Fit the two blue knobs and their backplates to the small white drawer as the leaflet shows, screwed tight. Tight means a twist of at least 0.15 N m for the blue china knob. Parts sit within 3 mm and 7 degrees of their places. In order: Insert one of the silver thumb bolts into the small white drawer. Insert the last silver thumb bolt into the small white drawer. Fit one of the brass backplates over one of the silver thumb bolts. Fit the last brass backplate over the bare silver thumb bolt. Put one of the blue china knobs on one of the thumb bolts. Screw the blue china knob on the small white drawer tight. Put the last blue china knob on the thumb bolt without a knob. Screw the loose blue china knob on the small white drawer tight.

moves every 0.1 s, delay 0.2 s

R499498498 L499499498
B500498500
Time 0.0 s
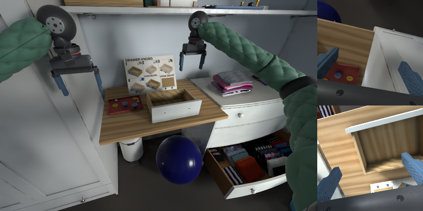C535 R546561422500600500404500473110e640558355 L430560355500600500404500473110e334558295

B499493502
B497485504
L502498499 B496477505
B495469507
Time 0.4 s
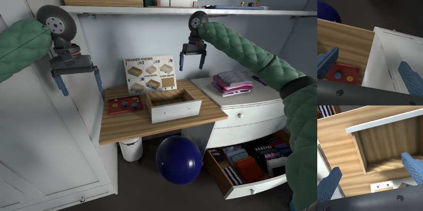C535 R547560422500600500404500473110e641558355 L431560355500600500404500473110e335558295

B494462509
B493456510
B493451511
B492445512
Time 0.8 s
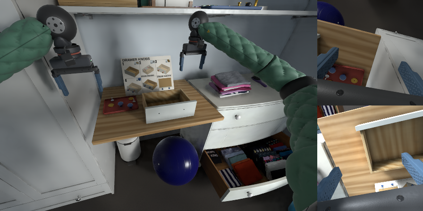C535 R547560422500600500404500473110e640558355 L431560355500600500404500473110e334558295

B491442513
R501499499 B491439513
B490436514
B490437514
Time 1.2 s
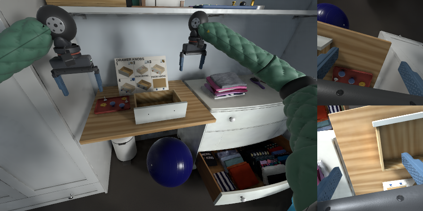C535 R547560422500600500404500473110e641558355 L431560355500600500404500473110e334558295

B490436514
B491438514
B491440514
B492445512
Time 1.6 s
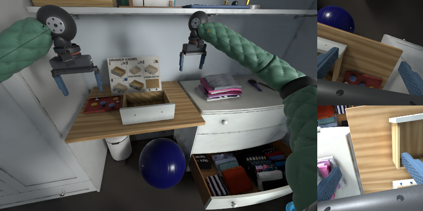C535 R546561422500600500404500473110e640558355 L430560355500600500404500473110e334558295

B492448511
B493454510
B494459509
B495467508
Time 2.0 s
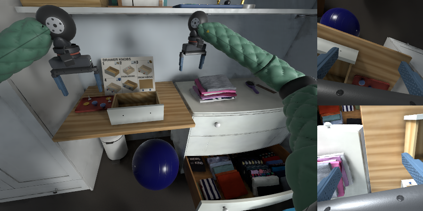C535 R546561422500600500404500473110e639558355 L430560355500600500404500473110e333558295

B496474506
B497481504
B498489502
hold
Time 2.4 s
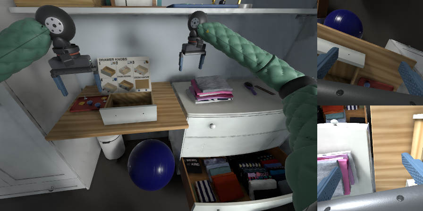C535 R546561422500600500404500473110e639558355 L430560355500600500404500473110e333558295

hold
hold
hold
hold
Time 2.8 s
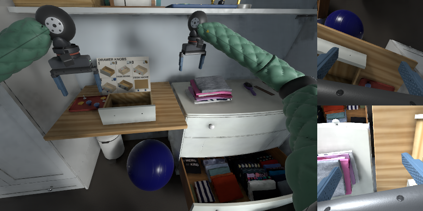C535 R546560422500600500404500473110e640558355 L430560355500600500404500473110e334558295

hold
hold
hold
R489500496500503500460e492495505 L494507505500501500460e497498497
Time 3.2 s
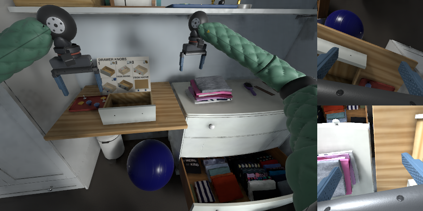C535 R546561422500600500404500473110e640558355 L430560355500600500404500473110e334558295

R479503494500507500460e490488507 L489515513501503500460e493492491
R474504494500514500460e489481507 L481524523501509500460e489485485
R475504494499519500460e489476507 L476530531502515500460e489478483
R478504494499521500469e490476505 L472532536503518500460e491479486
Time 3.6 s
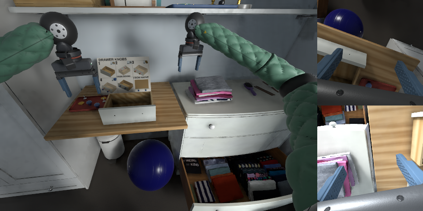C535 R540562420500600499401500483071e638553356 L427566361500600500402500479074e331554291

R479503494499522500500e489476506 L470530539503520500472e496493493
R480504494499523500500e487485507 L469529540503521501500e500508502
R479504495499523500500 L469528541502521501500
R478505495499522500500 L468525543502521501500
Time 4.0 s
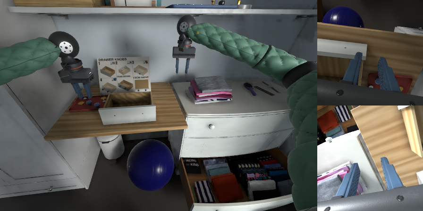C535 R531565419500600498401501515040e636543357 L415579377500600503400499506030e328550287

R478504494500522500500 L468524543502522501500
R478504494500522500500 L468522544502522502500
R478504494499523499500 L468520544501522502500e512510519
R479504494499523499500 L467518544501521502500e514507520
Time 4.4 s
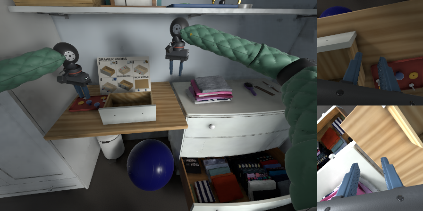C535 R523567417500600497411501545040e631543360 L402590394500600505407498536030e330555289

R478504494500523500500 L467517546501521501500e516505522
R478504494500522500500 L468515545501521501500
R478504495499522500500 L467513545500522501500
R477505495499522499500 L467513546500522501500
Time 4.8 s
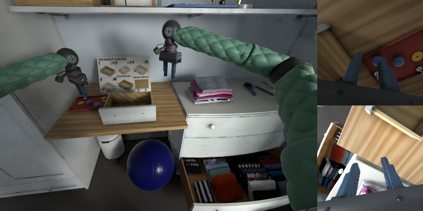C535 R514569415500600496430503571040e626542363 L389598413500600505422497562030e335557296

R477505495500522499500 L466512547500522501500
R477505494500522499500e479498510 L467511546500521501500e535503536
R477504494500522500500 L468511545499521501500e540502539
R477503494500522500500 L468510545499521501500e548501545
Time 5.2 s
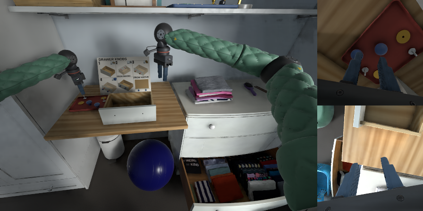C535 R504572413500600495456504590040e619542367 L375603432501600503444498583030e344558306

R477504494500523499500 L469512545499521501500e558506548
R477505495500523499500 L473514539500518501500
R475503495500523499500 L479517532500514501500
R476504494500522499500 L486517519500509501500
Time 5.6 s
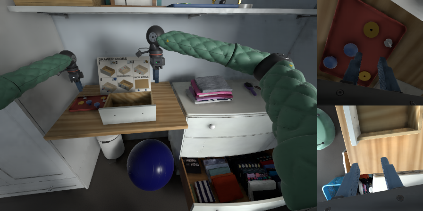C535 R495574411500600495487505599040e612540369 L362609450501600500470500595030e362558322

R475503494500522499500 L493516509500505501500
R475503494500523499500 L496511502
R474504494500523499500 L499507499
R474505494500523499500
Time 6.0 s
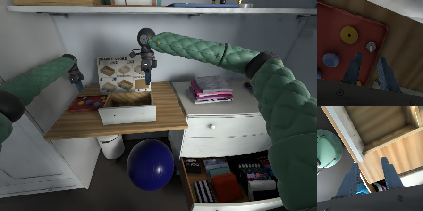C535 R485577409500600495519505598040e604540372 L357615456500600500478500598030e373560329

R474504495501522499500 L502500497
R475504495501522499500
R474504495501522499500
R474504495501522499500e471499507
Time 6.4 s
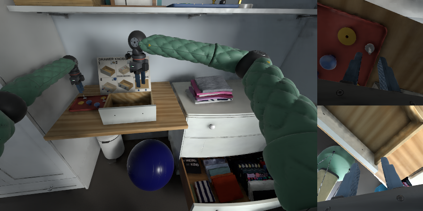C535 R474579408500600496549504587040e595539375 L357616457500600500478500598030e373561329

R473504495501522499500e469499507
R473503495501523500500e471499506
R472504495501523500500e470502506
R473503495501522499500
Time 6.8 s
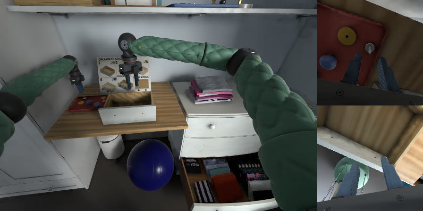C535 R463581406500600497574502567040e586537377 L357616457500600500478500598030e373561329

R473503496501522499500
R472502496502522500500
R472502496502522500500
R473501496501520500500
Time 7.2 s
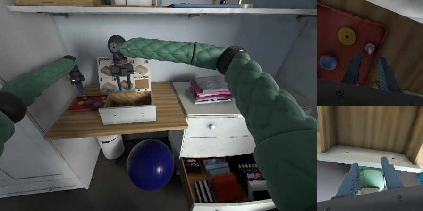C535 R452583405500600498591500540040e576536378 L357617457500600500478500598030e373561329

R475501497501518500500
R477500498501513500500
R479498499501509500500 L502498497
R485497499
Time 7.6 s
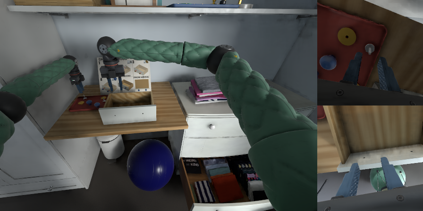C535 R441584404501600499599499516040e565535379 L358617457500600500478500598030e373561329

R492497499501502501500
R497498499
hold
hold
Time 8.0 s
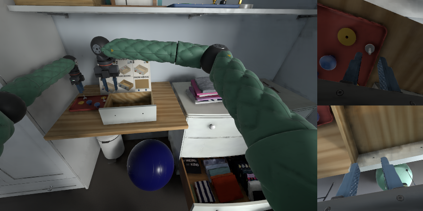C535 R436584404500600500599500512040e561534379 L358617457500600500478500598030e373561329

hold
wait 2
R503497499
hold
hold
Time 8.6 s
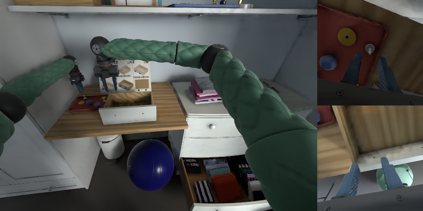C535 R436584404500600500599500512040e561534379 L358617457500600500478500598030e373561329

R501498498
hold
L502499497
L503506497
L503514497
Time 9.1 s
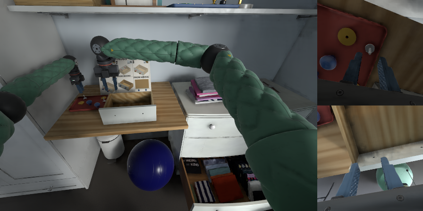C535 R436584404500600500599500512040e561534379 L358617457500600500478500598030e373561329

L503521498
L502522498
L503519497
L502513496
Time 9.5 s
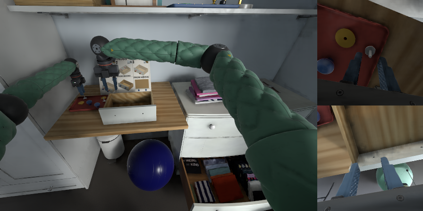C535 R436583404500600500599500512040e561534379 L358624457500600500478500598030e374565329

L502506496
hold
hold
L502498498500501500470
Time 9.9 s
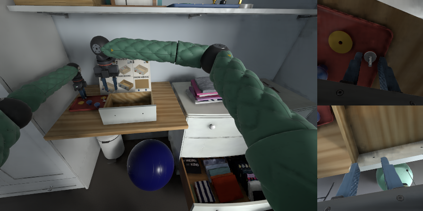C535 R436583404500600500599500512040e561534379 L358629456500600500478500598030e374567329

hold
L502498497500500500500
hold
hold
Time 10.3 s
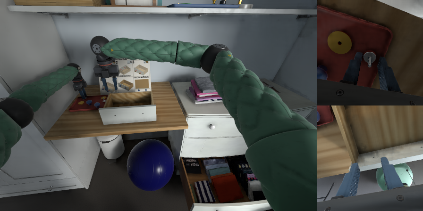C535 R436584404500600500599500512040e561534379 L358629457500600500479500598030e375567329

hold
hold
hold
L503496497
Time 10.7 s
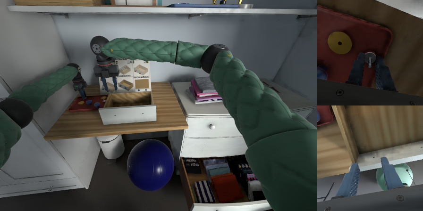C535 R436583404500600500599500512040e561534379 L358629457500600500478500598005e375567329

L503490497
L502481497
L501474497
L502471496
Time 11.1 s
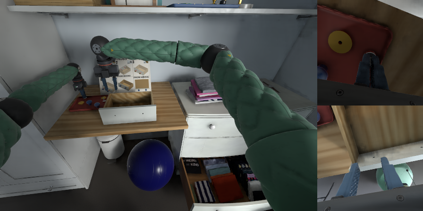C535 R436584404500600500599500512040e561534379 L358627457500600500478500598004e374566329

L502475497
L502483497
L503491498
hold
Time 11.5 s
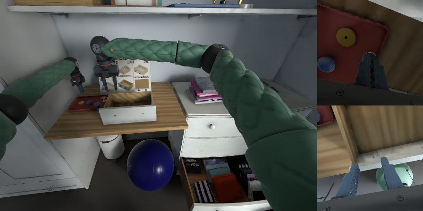C535 R436583404500600500599500512040e561534379 L358618457500600500478500598004e374562329

hold
hold
hold
hold
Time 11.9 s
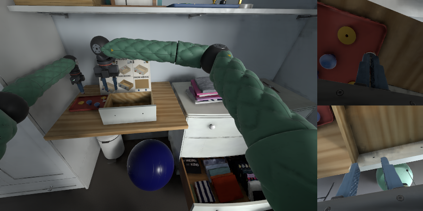C535 R436584404500600500599500512040e561534379 L358616457500600500478500598004e374562329

L503497496
L504496496
hold
hold
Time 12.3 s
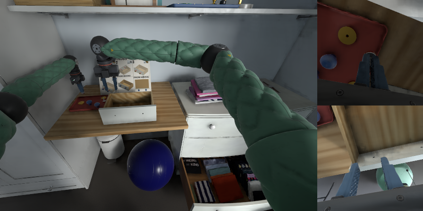C535 R436583404500600500599500512040e561534379 L358616456500600500478500598004e373562329

hold
L507492491501501501500e504499502
L513487484503502501500e484499491
L516485478506504502500e470502480
L520487476508507502500e469506476
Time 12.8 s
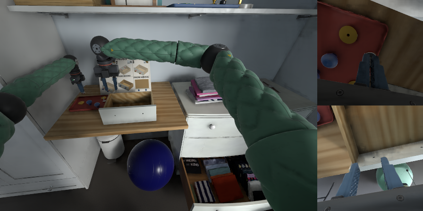C535 R436584404500600500599500512040e561534379 L360615454499600501479499598004e366561324

L522488475510509503500
L524488474511511505500
L524489473512512507500
L524489473512514509500
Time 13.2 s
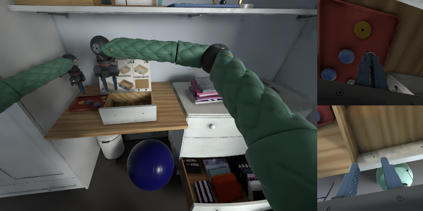C535 R437583404500600500599500512040e562534379 L368610445496599513489486598004e349561310

L524489473512514510500
L523490475511513511500e484498481
L521491476510513511500
L521490477510513512500
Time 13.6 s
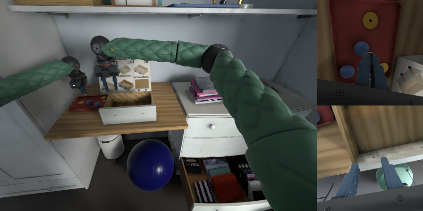C535 R437583404500600500599500512040e561534380 L377606435487594532511469595004e337560298

L521491478509513512500
L522491479509513513500
L520491479509512513500
L521492478509512514500
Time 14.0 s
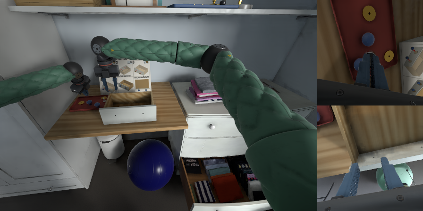C535 R437584404500600500599500512040e561534380 L385603426479585548533461586004e332559290

L521491479509512514500
L522492480509512514500
L521492480509511514500
L522491479510511514500e498499496
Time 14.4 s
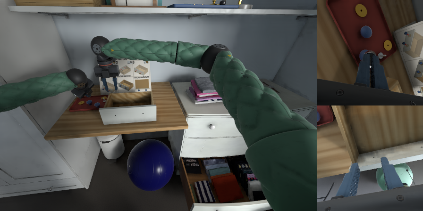C535 R437583404500600500599500512040e561535380 L393601418473573562555459573004e328558285

L523491480510511514500
L523490480509511514500
L523491480509511514500
L524492480510510514500
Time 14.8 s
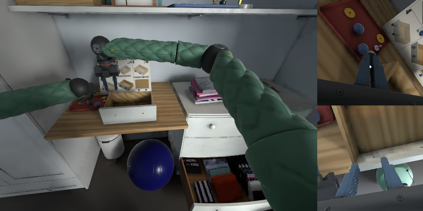C535 R437583404500600500599500512040e561534380 L402597410470558576574463557004e326556282

L526492480511510515500
L527491480511510515500
L529491480511510514500
L530491481511509514500
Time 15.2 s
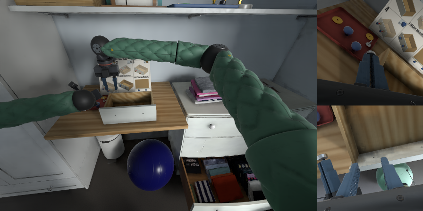C535 R437583404500600500599500512040e561534380 L412594402472540587588473540004e325558281

Re494504501 L532492481512509514500e505504509
L534492483513509514500
L534493489513509513500
L534496499512508511500
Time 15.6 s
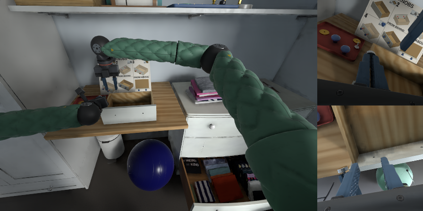C535 R437583405500600500599500512040e561535380 L424592394478520596596486525004e327559283

L529498509510506509500
L518500516507504506500
L509501517504502504500e509504513
L503501513e505501508
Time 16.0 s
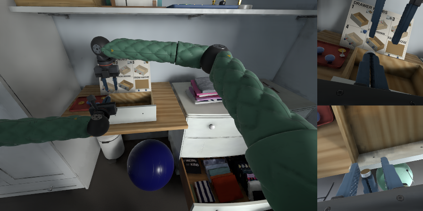C535 R436584405500600500599500512040e561535380 L436591395486503599599498514004e332563291

L502500506e503501505
Le501502502
hold
hold
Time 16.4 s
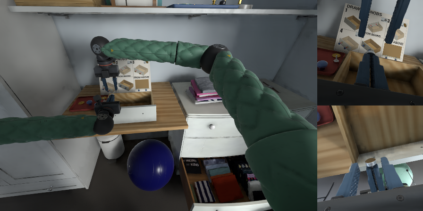C535 R436584404500600500599500512040e561535380 L437592399487500599599500513004e333562293

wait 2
R501507498
R501515497499499500500
R501520497
R500518499
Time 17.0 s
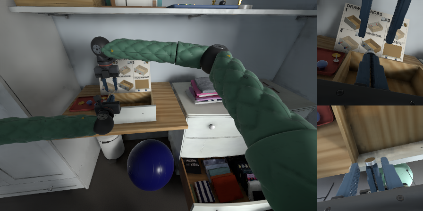C535 R436586404500600500599500512040e561537380 L437592399487500599599500513004e333563293

R501515499
R501510499
R501505498
R501501499
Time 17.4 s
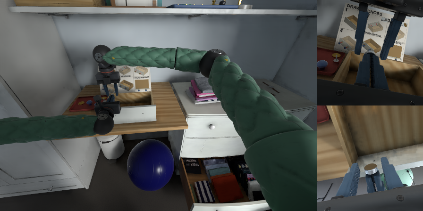C535 R436593404500600499599500513040e561540381 L437592399487500599599500513004e333563293

hold
hold
R501498499500500500460
hold
hold
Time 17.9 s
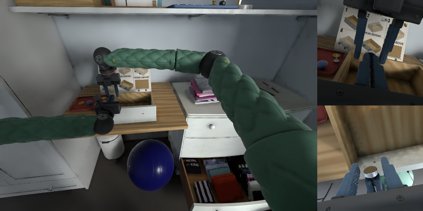C535 R436595404500600499599500513040e561541381 L437592399487500599599500513004e333563293

R502499499
hold
hold
L501498500500500500526
hold
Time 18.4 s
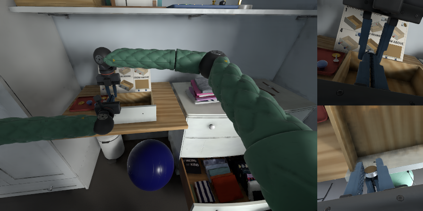C535 R436595404500600499599500513023e561541381 L437592399487500599599500513004e333563293

hold
R501498499
L502498493
L503498483
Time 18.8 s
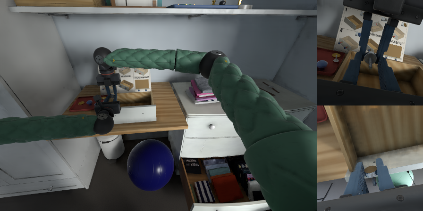C535 R436595404500600499599500513023e561541381 L437592400487500599599500513030e333562293

L496499475498500500500
L482500472494498499500e483495476
R502503500 L467500479490496498500e481488470
R503511502501501500500 L459500491486495496500e482485469
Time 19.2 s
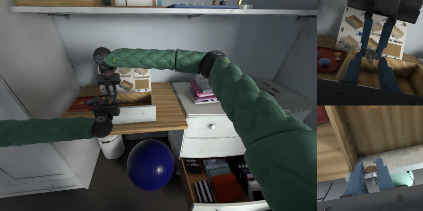C535 R436595404500600499599500513023e561540381 L435592392487503599599500513030e329562287

R504520504e496510501 L458500503483494495500e484482473
R504526504e498516501 L458500510481494494500
R503527502 L461498515482494494500
R502531500 L462498517482494494500
